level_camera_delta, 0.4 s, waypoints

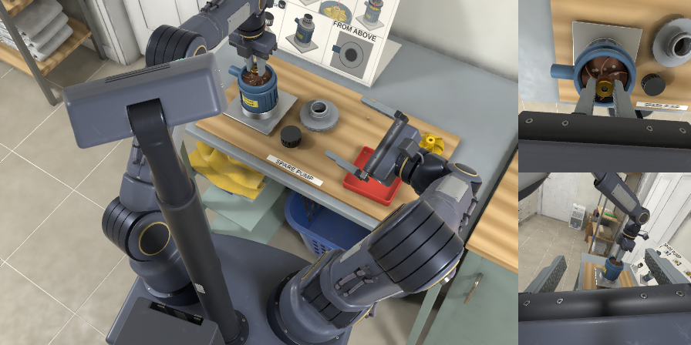R 101 882 681, -74 7 67, 59 -42 69, 110. L -94 1079 1040, 0 100 0, 83 0 -55, 23. Camera 1244, -7 83 56, 100 8 0

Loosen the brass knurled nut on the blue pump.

R500500500500500500500 L500500500500512500513
